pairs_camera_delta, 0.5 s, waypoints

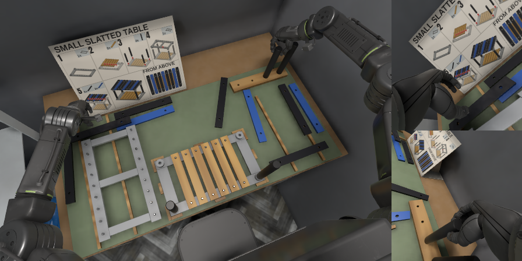R 308 -300 844, -2 39 92, -78 -58 23, 17, tips 13 23 105, 20 54 106, 5 51 105, -8 34 51, -18 34 45. L -369 -44 780, -2 38 92, 35 87 -35, 38, tips 13 -14 104, 20 -65 105, 6 -64 105, -9 -34 55, -19 -34 49. Base. Camera 847, 2 -38 -92

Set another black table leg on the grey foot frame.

R: position x=-49 y=+28 z=-47 rotation rx=+0.5 ry=-4.9 rz=-11.7 grip=-14 thumb thumb_x=+2 thumb_y=+19 thumb_z=-6 index index_x=-2 index_y=-11 index_z=-3 middle middle_x=+0 middle_y=-9 middle_z=-4 ring ring_x=+0 ring_y=+1 ring_z=-2 little little_x=+0 little_y=+0 little_z=-2 | L: position x=-1 y=+0 z=+0 grip=-1 thumb thumb_x=+0 thumb_y=+0 thumb_z=+0 index index_x=+0 index_y=+0 index_z=+0 middle middle_x=+0 middle_y=+0 middle_z=+0 ring ring_x=+0 ring_y=+0 ring_z=+0 little little_x=+0 little_y=+0 little_z=+0 | base forward=+0 left=+0 turn_left=+0.0
